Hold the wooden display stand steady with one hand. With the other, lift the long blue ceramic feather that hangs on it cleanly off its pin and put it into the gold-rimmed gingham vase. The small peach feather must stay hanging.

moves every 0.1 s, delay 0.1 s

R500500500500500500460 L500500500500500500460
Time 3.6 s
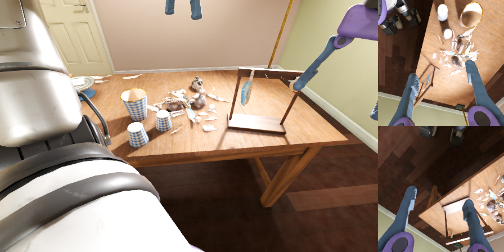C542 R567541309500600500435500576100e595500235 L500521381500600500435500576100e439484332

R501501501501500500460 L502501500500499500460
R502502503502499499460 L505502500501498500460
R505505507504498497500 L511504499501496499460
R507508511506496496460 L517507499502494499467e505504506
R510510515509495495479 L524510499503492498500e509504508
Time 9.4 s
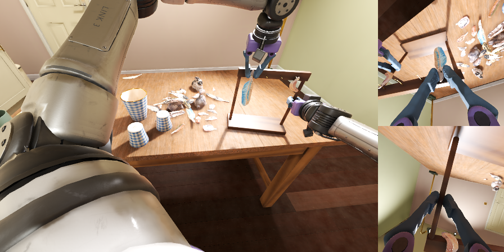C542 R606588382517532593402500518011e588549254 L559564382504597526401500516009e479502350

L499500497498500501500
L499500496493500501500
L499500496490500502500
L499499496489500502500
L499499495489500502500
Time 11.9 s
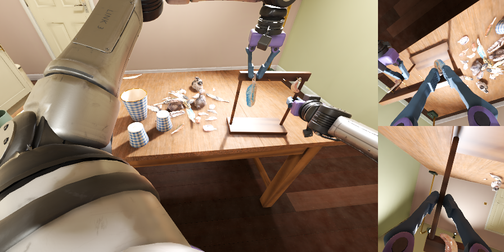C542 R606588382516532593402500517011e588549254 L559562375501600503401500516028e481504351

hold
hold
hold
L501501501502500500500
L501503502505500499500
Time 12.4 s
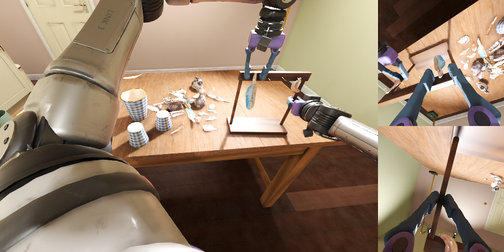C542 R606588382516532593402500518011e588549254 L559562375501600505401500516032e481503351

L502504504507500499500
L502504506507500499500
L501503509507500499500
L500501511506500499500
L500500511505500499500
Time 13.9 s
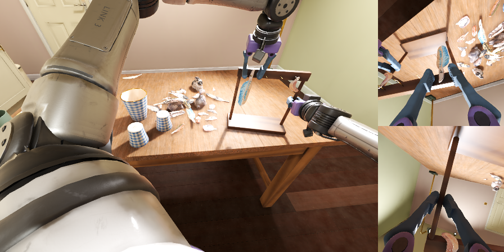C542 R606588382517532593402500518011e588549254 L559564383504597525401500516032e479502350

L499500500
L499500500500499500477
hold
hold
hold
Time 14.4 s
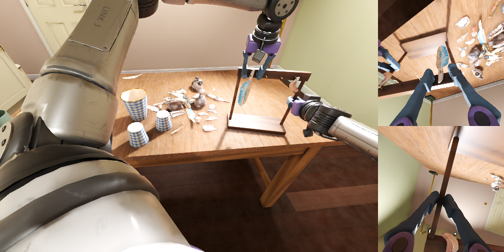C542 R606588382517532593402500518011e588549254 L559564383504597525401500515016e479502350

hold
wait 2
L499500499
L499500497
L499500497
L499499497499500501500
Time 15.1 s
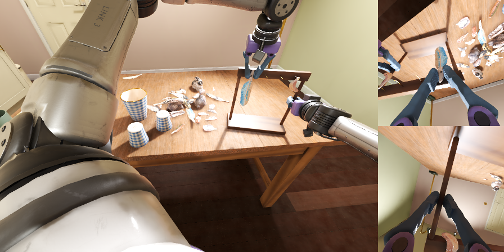C542 R606588382517532593402500518011e588549254 L559564382504597525401500515010e479501350

hold
L500500499499501500500
hold
L500500500
hold
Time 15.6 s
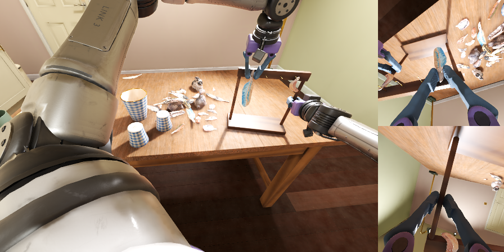C542 R606588382517532593402500518011e588549254 L559564381504597524401500516010e479501350

L500500500498499500500
L501499499496500501500
L501499498492500501500
L500499496488500502500
L499499497486500502500
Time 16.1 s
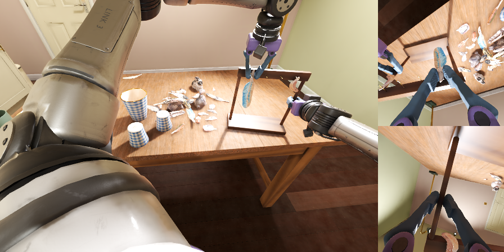C542 R606588382517533593402500518011e588549254 L559564380502599512401500516010e481504351

L500498497487500502500
L500499498492500501500
L500499498
hold
L500500500
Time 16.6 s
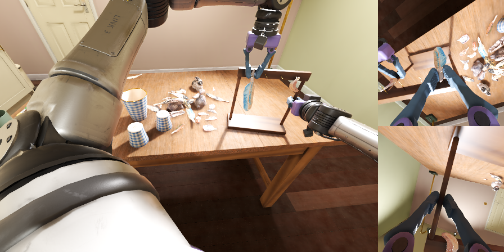C542 R606588382517532593402500518011e588549254 L559563379500600499401500516010e483506352

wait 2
L500499498
L499498496499500501500
L499497495
L499497494500500500500
L499497492501500499500
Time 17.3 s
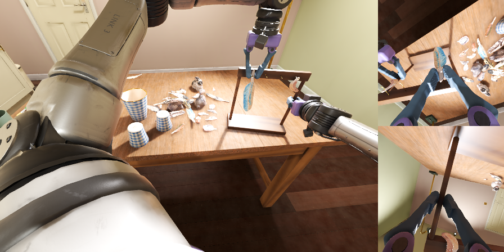C542 R606588382517532593402500518011e588549254 L558563378499600498401500516010e483505351

L498496490502500499500e492498501
L497497492503500500500
L494498495503500500500
L487497496504500500500
L478496497505499499500
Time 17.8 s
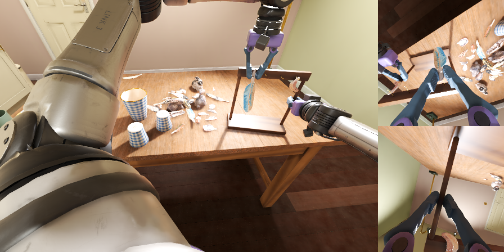C542 R606588382517532593402500518011e588549254 L556561373501600504401500516010e477503351

L466496500506498499500
L457497503507498500500
L451498506507497500500
L447499509507497500500
L446499510507497500500
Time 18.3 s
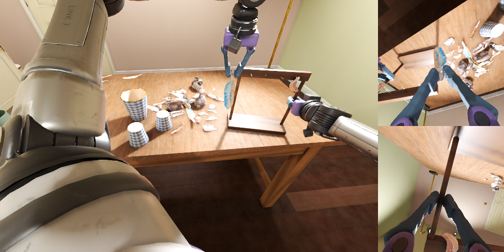C542 R606588382517532593402500518011e588549254 L534559375502599517401500512010e451503351

L446498510507497501500e448522497
L445498510507497501500
L445499510507497501500
L446499510507497501500
L446499510508497501500
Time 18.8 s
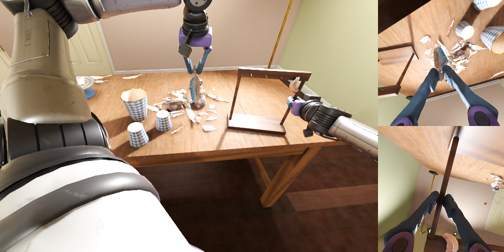C542 R606588382517532593402500518011e588549254 L504558380501595531400499506010e423521348

L445499510508497501500
L446499510507497501500
L454499508506497501500e487558490
L463499507504497501500e488537488
L465499507504497501500e485520484
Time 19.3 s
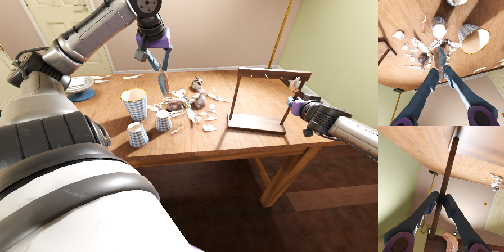C542 R606588382517532593402500518011e588549254 L477557385501590543400500502010e411553342

L459499508505497501500e482518479
L450499508507497501500e481524474
L450498508507497501500e482523473
L456498507506497501500e484516475
L468499506504498501500e488509481
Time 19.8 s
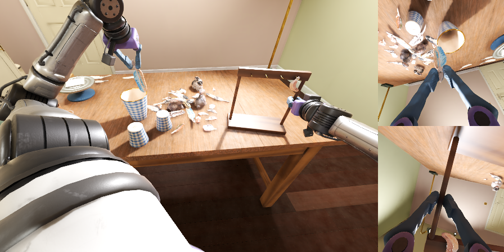C542 R606588382517532593402500518011e588549254 L453557389499585553400500497010e401564328

L479499504503498501500
L489499502
L496500501
hold
hold
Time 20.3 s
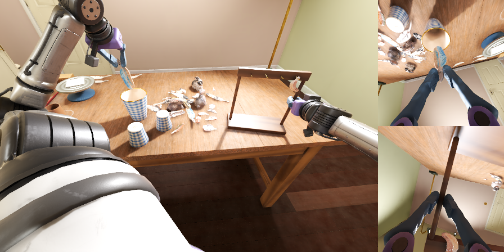C542 R606588382517532593402500518011e588549254 L444556390497583556400500495010e399566325

L501506501
L501514502
L502526503
L503535504
L503538504e494512482
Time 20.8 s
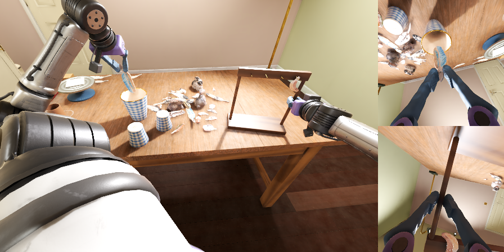C542 R606588382517533593402500518011e588549254 L445565391496583556400499495010e398571321

L502537504e494510482
L501534504e496510485
L500530504e497509487
L500527503e497507488
L500524502e497505490
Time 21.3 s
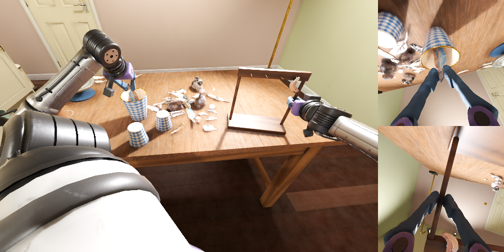C542 R606588382517533593402500518011e588549254 L446585394497583556400499495010e396575313

L500519501
L500515500
L500510500
L500506500500500499512
hold
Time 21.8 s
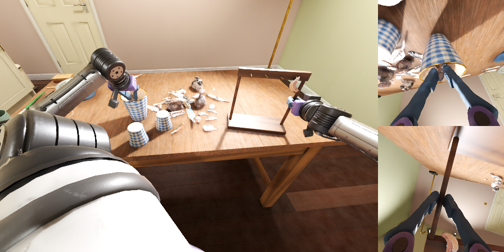C542 R606588382517533593402500518011e588549254 L446593394497583556400500495010e395577310

hold
hold
hold
hold
hold
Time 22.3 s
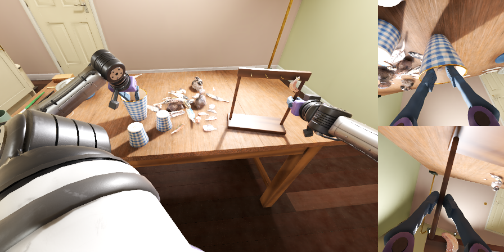C542 R606588382517532593402500518011e588549254 L446593394497583556400500495022e395577310

hold
R500500500500500500524 L500496499
L500490497
L500481494
L500473492500500500518
R499500497 L501464489
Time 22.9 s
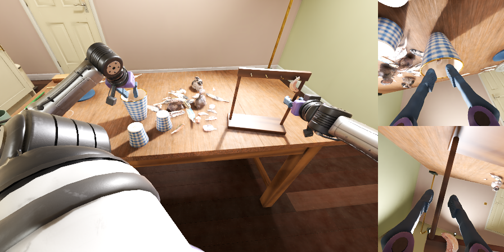C542 R606588382517532593402500518035e588549254 L446585392497583556400500495022e396577312

R499499493e516503491 L501458487e502488515
R499496487e525502484 L501457487
R497493481e531501478 L501461488
R495490473e535497475 L501472492
R494488468e535495470 L500483495
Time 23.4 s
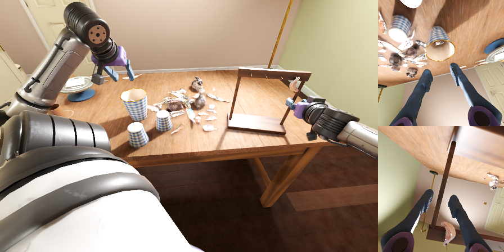C542 R604585373517533593402500518035e603549244 L446564385498583556400500495040e397571320

R493487466 L499492498
R493488467
R495492475
R497495485
R499499494
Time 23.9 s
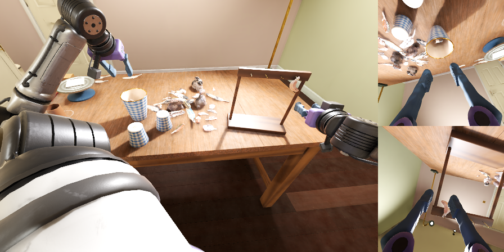C542 R601580358517532593402500518035e615546231 L446562385497583556400500495040e398570321

hold
R500501500
hold
hold
hold
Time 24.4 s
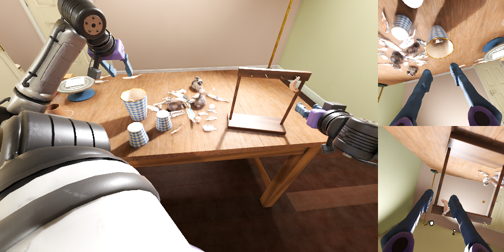C542 R601580358517532593402500518035e615546231 L446562385497583556400500495040e398570321

hold
hold
hold
hold
hold
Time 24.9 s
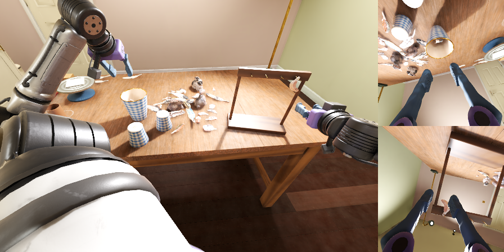C542 R601580358517532593402500518035e615546231 L446562385497583556400500495040e398570321

done
